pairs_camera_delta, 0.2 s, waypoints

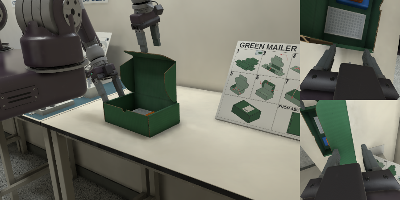R 2 -192 1121, 19 87 44, 67 -45 59, 56. L -142 -15 1223, 40 92 -5, -69 27 -67, 69. Base. Camera 448, -6 -95 -32

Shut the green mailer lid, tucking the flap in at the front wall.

R: position x=-3 y=+20 z=+2 rotation rx=-0.1 ry=+0.0 rz=+0.1 | L: position x=+0 y=+4 z=+0 rotation rx=-0.1 ry=-0.2 rz=+0.6 grip=+1 | base forward=+0 left=+0 turn_left=+0.0
